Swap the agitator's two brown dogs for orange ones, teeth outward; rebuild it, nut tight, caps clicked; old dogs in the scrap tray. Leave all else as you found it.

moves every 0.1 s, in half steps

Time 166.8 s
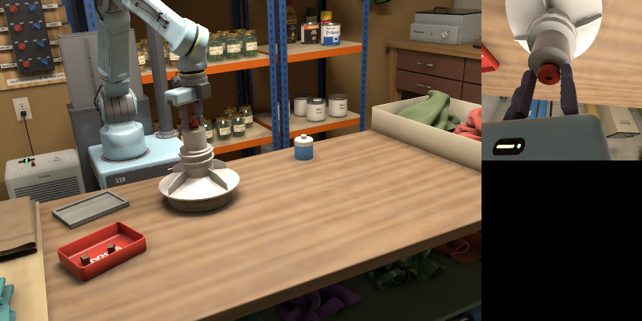C521 R470583522500600500560500580036e415502576

R488500507501398502500
R486502504500398500500
R485500500500398500500
R486500497500396500500
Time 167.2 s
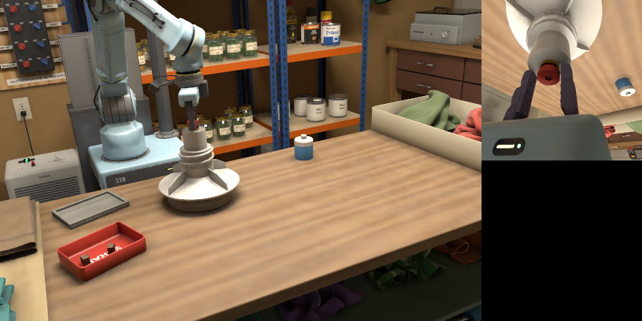C521 R467583523500600500487500599036e411502574

R489502494500398500500
R492502491500404500500
R495500493500440500500
hold
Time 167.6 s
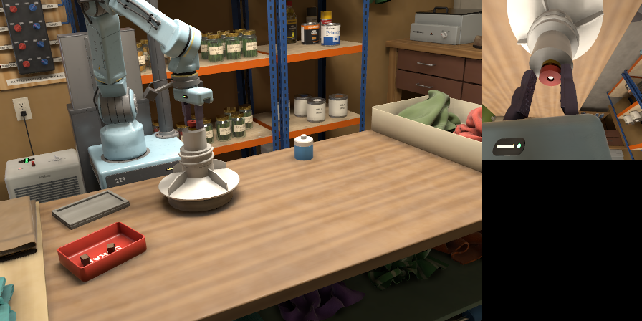C521 R466584522500600500430500571036e407503572

hold
hold
R502500499500506500479
R502500499500516500500
